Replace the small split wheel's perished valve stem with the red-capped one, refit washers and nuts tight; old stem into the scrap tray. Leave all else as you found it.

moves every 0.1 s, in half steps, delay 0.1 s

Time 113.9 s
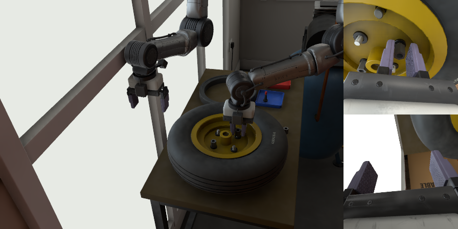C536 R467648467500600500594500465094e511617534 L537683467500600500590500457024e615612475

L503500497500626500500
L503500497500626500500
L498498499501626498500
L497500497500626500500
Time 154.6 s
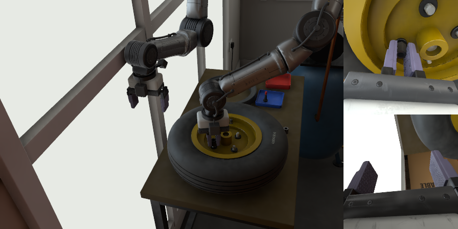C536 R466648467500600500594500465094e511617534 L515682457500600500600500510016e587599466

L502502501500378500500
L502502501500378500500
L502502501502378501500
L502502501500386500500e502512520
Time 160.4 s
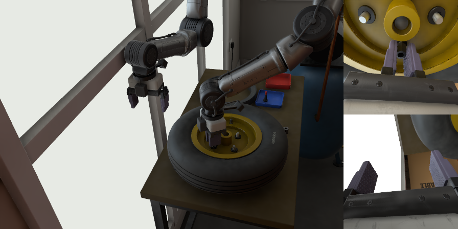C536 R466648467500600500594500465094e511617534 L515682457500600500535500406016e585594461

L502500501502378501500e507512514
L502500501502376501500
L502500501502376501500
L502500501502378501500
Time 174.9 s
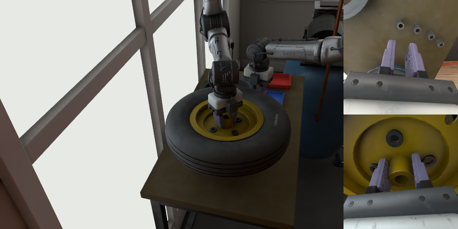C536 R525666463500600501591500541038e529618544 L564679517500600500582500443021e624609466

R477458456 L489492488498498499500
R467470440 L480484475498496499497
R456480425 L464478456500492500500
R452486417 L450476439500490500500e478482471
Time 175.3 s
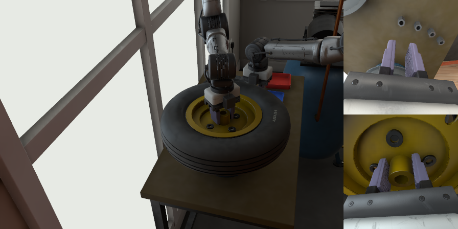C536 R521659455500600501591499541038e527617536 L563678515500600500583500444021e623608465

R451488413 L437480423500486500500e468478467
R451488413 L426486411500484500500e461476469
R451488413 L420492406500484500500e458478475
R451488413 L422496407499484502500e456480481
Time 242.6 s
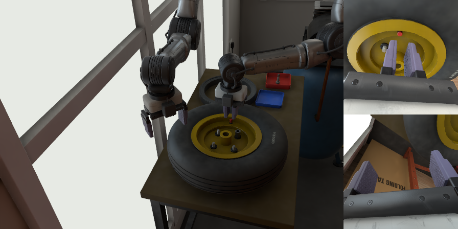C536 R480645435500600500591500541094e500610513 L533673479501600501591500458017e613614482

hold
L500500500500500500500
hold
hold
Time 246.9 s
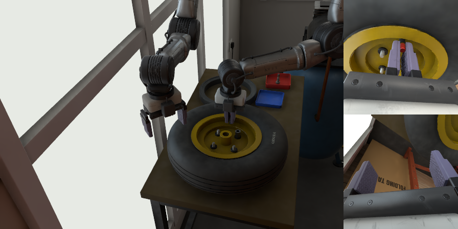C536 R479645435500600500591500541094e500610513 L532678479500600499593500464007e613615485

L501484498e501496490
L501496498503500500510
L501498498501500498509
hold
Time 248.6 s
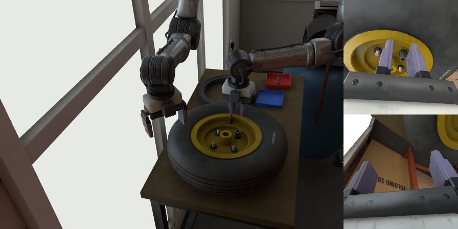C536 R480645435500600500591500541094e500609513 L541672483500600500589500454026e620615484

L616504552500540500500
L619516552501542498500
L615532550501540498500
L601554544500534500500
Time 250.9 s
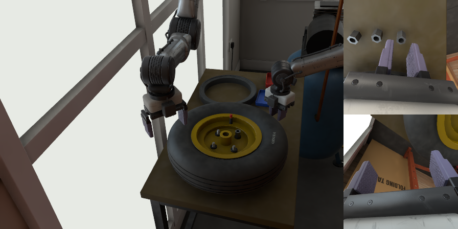C536 R480645435500600500591500541094e500609513 L581696501500600500558500418026e652613485

L498534499500502500500
L500540500
L500536500
L500526500
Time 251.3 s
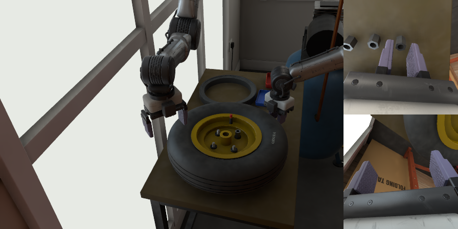C536 R480645435500600500591500541094e500609513 L581702500500600500557500418026e649614487

L501514498
hold
hold
L500500500500500500474
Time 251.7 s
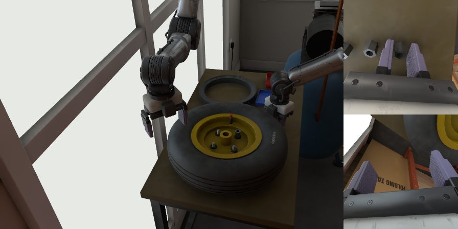C536 R480645435500600500591500541094e500609513 L581706500500600500557500418026e648614487

hold
hold
hold
hold
hold
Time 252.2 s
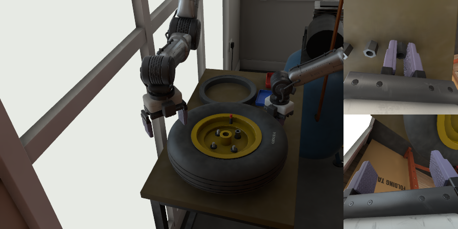C536 R480645435500600500591500541094e500609513 L581706500500600500557500418016e648614487

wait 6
Le496498483
L498498499e488494461
Le480490449
Le476486445
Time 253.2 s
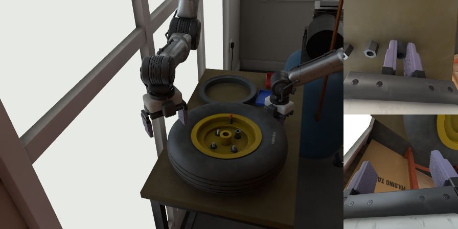C536 R480645435500600500591500541094e500610513 L581706500500600500557500418016e647614484

Le472486447
Le469486447
L500500500e466484450
Le464484453
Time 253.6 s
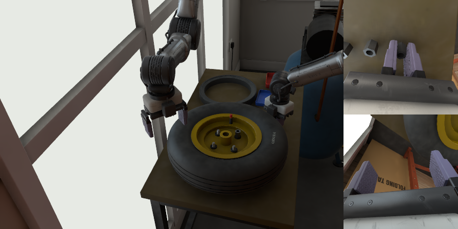C536 R480645435500600500591500541094e500609513 L581706500500600500557500418016e641611473

L500492500e474484462
L500480500e492488475
L502460501e511488478
L503440500e521484473
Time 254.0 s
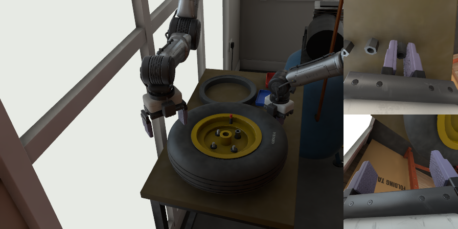C536 R480645435500600500591500541094e500609513 L581704500500600500557500418016e636608466

L498420499e524480468
L495406496500498500500e526476467
L487402491500486500500e520480470
L472406481500468500500e511484478
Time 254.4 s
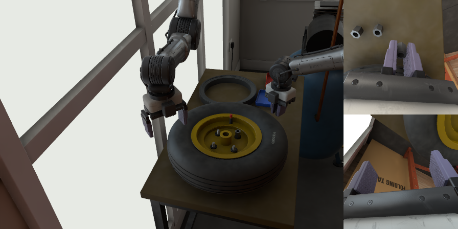C536 R480645435500600500591500541094e500609513 L581688500500600500558500418016e641604460

L449424467500444500500e498496493
L427444453500422500500e484508510
L410468442500406500500e469520524
L404486437500396500500e456526533
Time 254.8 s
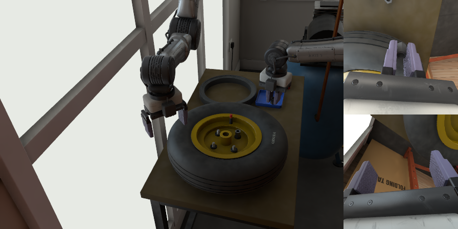C536 R480645435500600500591500541094e500609513 L571672494500600500583500444016e641603458

L401498434500392500500e443526539
L400500436500390500500e434524544
L398500434499390502500e424522543
L400500433499390502500e417516542
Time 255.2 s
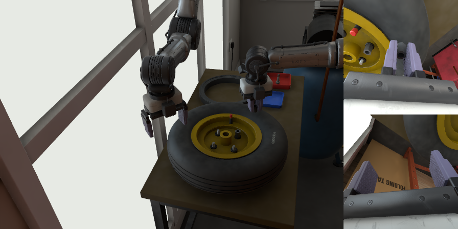C536 R480645435500600500591500541094e500609513 L551671481500600501599499517016e630608465

L400502433500388500500e405508540
L400504433500388500500e397498538
L404508437497396500500e395490531
L416514444497408500500e397482525
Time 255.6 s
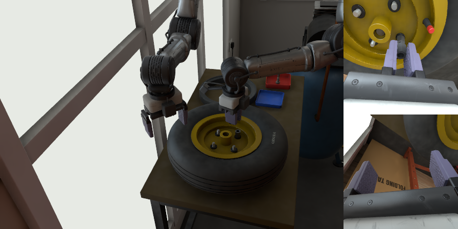C536 R480645435500600500591500541094e500609513 L531671467500600501557499582016e611610473

L434518457497428500500e415478517
L454518471499450502500e436476504
L475514484499472502500e463484497
L491506492e484492497
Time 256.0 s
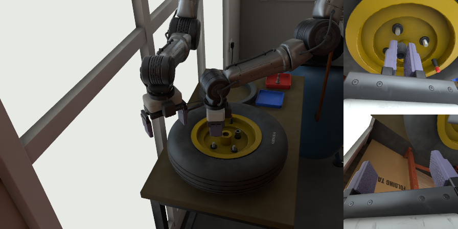C536 R479645435500600500591500541094e500609513 L516674458500600501507499600016e593606476

Le498500496
hold
hold
L498500499
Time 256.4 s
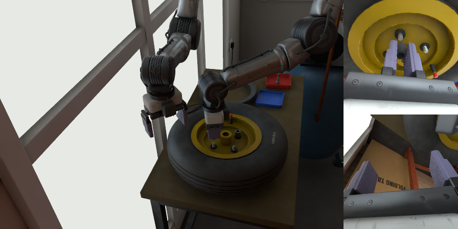C536 R480645435500600500591500541094e500609513 L515675457500600500503500600016e591605476

L498508499
L498514499
L500522500
L500526500e484492497
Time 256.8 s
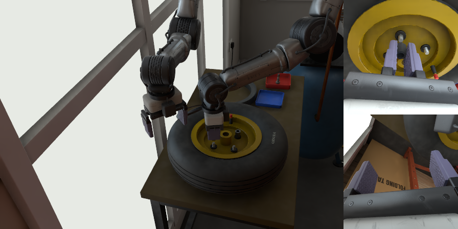C536 R480645435500600500591500541094e500609513 L515677457500600500503500600016e590604476

L500526500e485490493
L498520499e488492492
L500512500e494496492
L500508500e495496493
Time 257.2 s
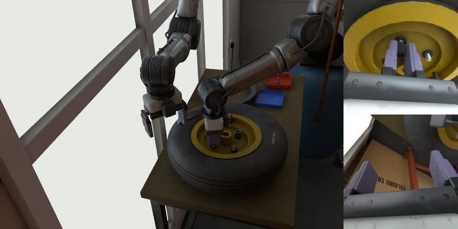C536 R480645435500600500591500541094e500609513 L515681457500600500503500600016e588603475

Le497496495
hold
hold
L500502500500548500500
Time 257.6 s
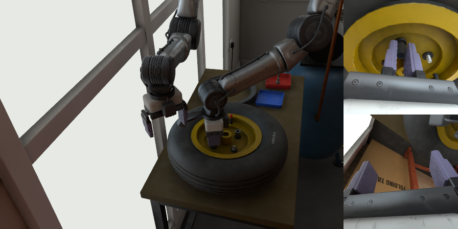C536 R480645435500600500591500541094e500609513 L515682457500600500503500600016e587602474

L500502500500598500500
L500502500500622500500
L500502500500624500500e498486472
L500502500500626500500
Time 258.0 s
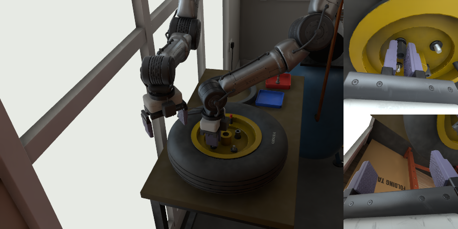C536 R480645435500600500591500541094e500609513 L515682457500600500554500584016e587601472

L502502501500624500500
L502502501500624500500
L502502501500624500500e495484478
L502502501500626500500
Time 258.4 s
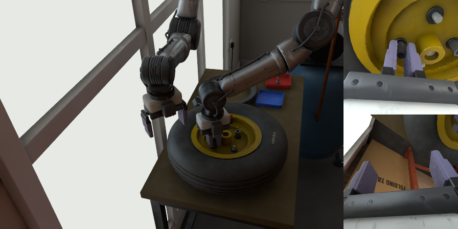C536 R480645435500600500591500541094e500609513 L515682457500600500599500512016e587598467

L502502501500624500500
L502502501500624500500
L502502501500624500500e494484482
L502502501500626500500
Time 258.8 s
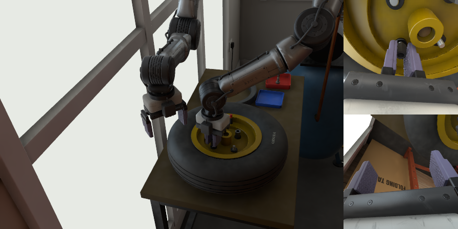C536 R480645435500600500591500541094e500609513 L515682457500600500572500431016e585595463

L503502500500624500500
L503502500502624501500
L503502500502624501500e490484487
L503502500502624501500
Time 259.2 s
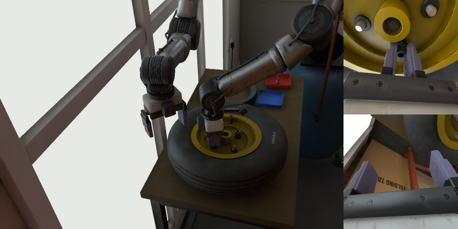C536 R479645435500600500591500541094e500610513 L515682457500600500492500400016e584592460

L503502500500624500500
L501502498500624500500
L501502498500626500500
L501502498500624500500e491486489
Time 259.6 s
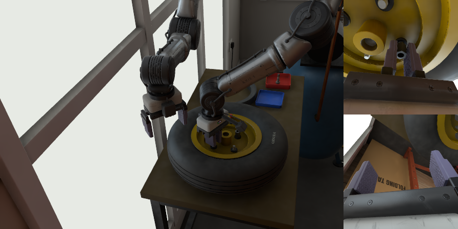C536 R480645435500600500591500541094e500609513 L515682457500600500418500443016e582589458

L501500498500624500500
L501500498500624500500
L500500500500624500500
L500500500500626500500e488486498
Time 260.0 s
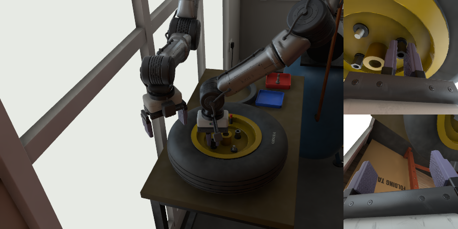C536 R480645435500600500591500541094e500610513 L515682457500600500404500527016e580587456

L500500500500626500500
L500500500500624500500
L500500500500616500500
L500500500500576500500
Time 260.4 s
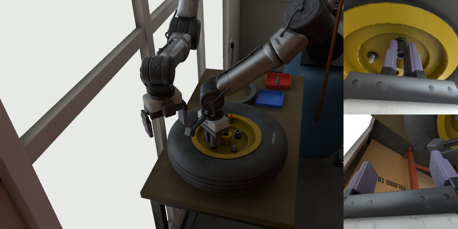C536 R480645435500600500591500541094e500609513 L515683457500600500460500592016e579585456

hold
hold
L500500500500500500500
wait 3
L500498500500500500510
L500498500500500500508
hold
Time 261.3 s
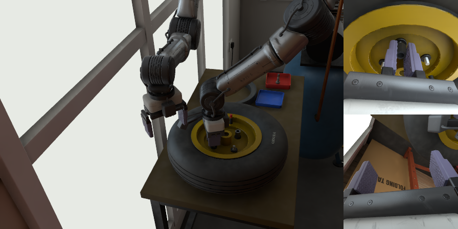C536 R480645435500600500591500541094e500609513 L515683457500600500493500600016e578584455

hold
hold
hold
L500500500500492500500
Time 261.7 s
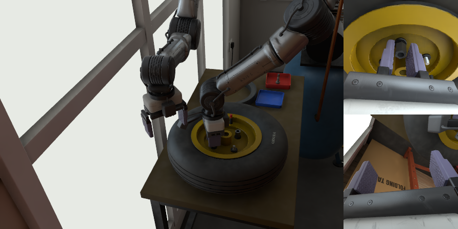C536 R480645435500600500591500541094e500609513 L515682457500600500493500600024e578584455

L498500499500452500500e497500500
L498502499500408500500
L497500497500382500500
L498500499500378500500
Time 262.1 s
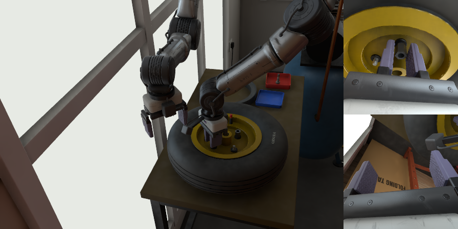C536 R480645435500600500591500541094e500609513 L515682457500600500452500588024e578585455

L501500498500378500500e506506502
L503502500500376500500
L502500501500376500500
L502500504500378500500
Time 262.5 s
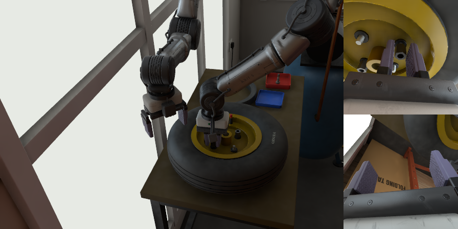C536 R480645435500600500591500541094e500609513 L515682456500600500402500519024e580586456

L502500504500378500500e507510504
L500500503500378500500
L497500500500376500500
L496500502500376500500
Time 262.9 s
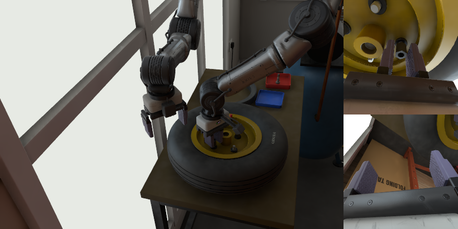C536 R480645435500600500591500541094e500609513 L515682457500600500422500438024e582589458

L497502500500376500500e504510511
L498500499500378500500
L498500496500378500500
L501500498500378500500
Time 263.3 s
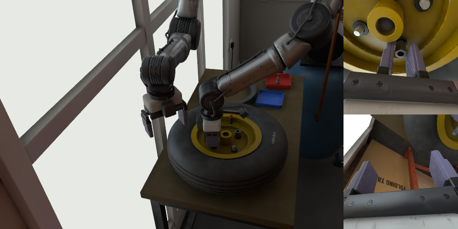C536 R480645435500600500591500541094e500609513 L514682457500600500498500400024e583591460

L501500498500378500500
L501500498500376500500e508510509
L501500498500376500500
L503500500500378500500
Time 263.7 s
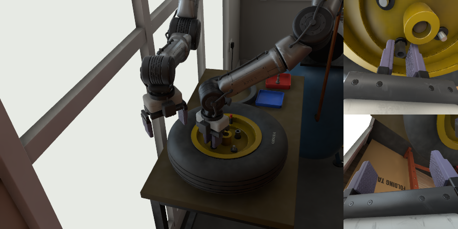C536 R480645435500600500591500541094e500609513 L515682456500600500575500434024e585594463

L503500503500378500500
L502500504500376500500e508514515
L500500503500376500500
L500500500500386500476
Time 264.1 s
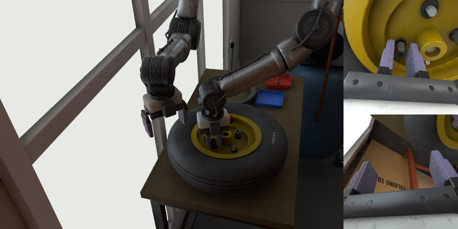C536 R480645435500600500591500541094e500609513 L515682457500600500599500515024e586598466

L500500500500426500500
hold
L500500500
L500500500500500500500
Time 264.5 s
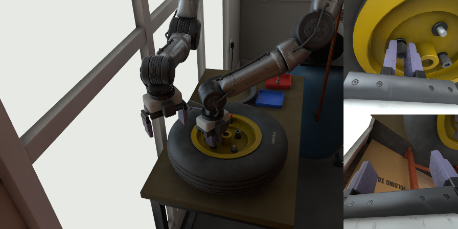C536 R480645435500600500591500541094e500609513 L515682457500600500583500556016e587599469

hold
L500500500500508500500
L500500500499548502500
L500500500500594500500e497488482
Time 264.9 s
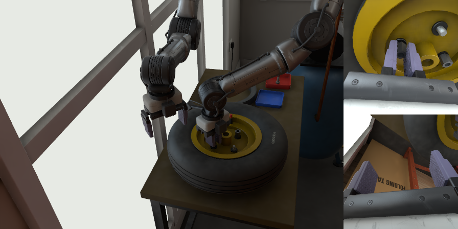C536 R480645435500600500591500541094e500609513 L515682457500600500586500552016e587599468

L500500500500618500500
L500500500499622502500
L502500501499622502500e494484479
L502500501499622502500
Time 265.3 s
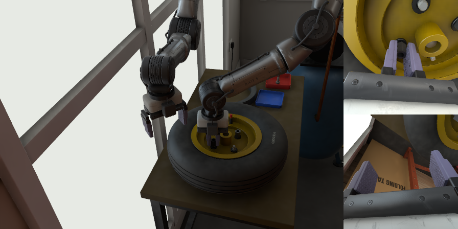C536 R480645435500600500591500541094e500610513 L515682457500600500596500473016e586597465

L502500501499622502500
L502500501500624500500
L502500501500624500500
L502500501502624501500e493484481
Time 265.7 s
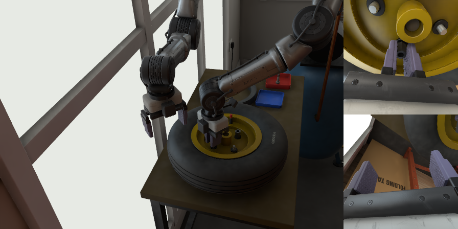C536 R479645435500600500591500541094e500609513 L515682457500600500551500414016e585594462

L502500501502622501500
L502500501502622501500
L502500501500622500500
L502500501500624500500
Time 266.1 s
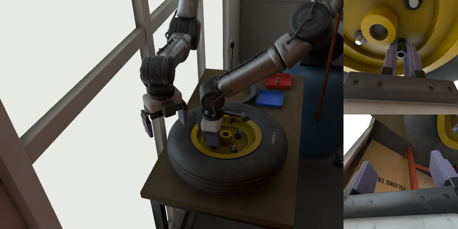C536 R480645435500600500591500541094e500609513 L515682457500600500457500410016e583591459

L500500500502624501500e491484489
L500500500502622501500
L500500500500622500500
L500500500500624500500
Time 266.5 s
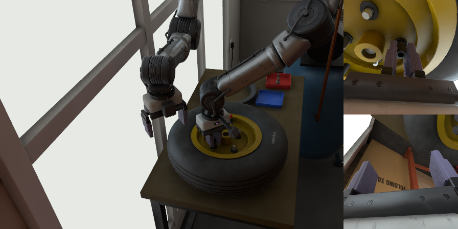C536 R480645435500600500591500541094e500609513 L515683457500600500403500475016e581588457

L500500500500624500500e491486492
L500500500500622500500
L500500500500622500500
L500500500500622500500
